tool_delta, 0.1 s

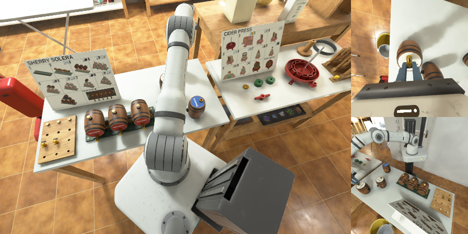R 22 662 845, -17 98 -11, 55 0 -84, 14. Base. Head -55 61. Camera 833, 0 87 49, 100 0 0

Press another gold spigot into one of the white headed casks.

R500500501500500500486 B500500500
